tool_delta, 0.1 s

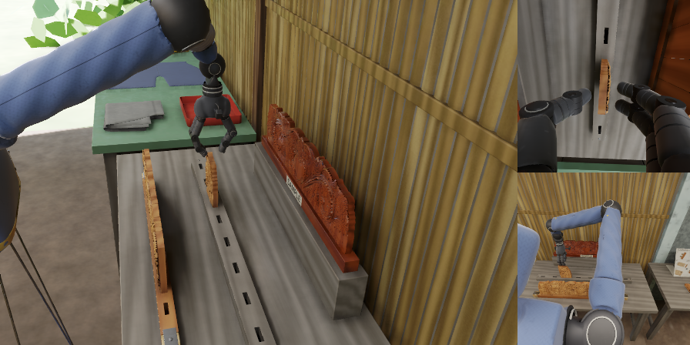R -119 664 1359, 0 100 0, -96 0 -27, 38, tips 0 -31 177, 15 30 178, -15 30 178. Base. Camera 898, 2 48 88, 100 -4 0

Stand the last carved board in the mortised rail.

R500500505500500500501t500501500i500500500m500500500 B500500500
